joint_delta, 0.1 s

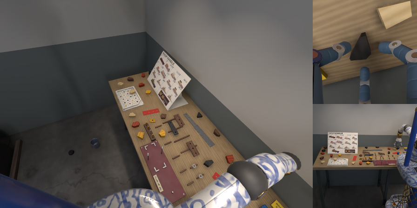R joints -5 72 -15 50 17 60 -48, 687 -10 42, 0 1 -100, 77 64 1, 51, tips 0 -33 146, 29 17 146, -29 17 147. Torso joints 592. Base. Camera 106 35 842, 32 60 -74, 90 -44 4

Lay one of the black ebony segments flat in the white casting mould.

R501513496484500505512497t500502500i498499500m503499500 B500500500
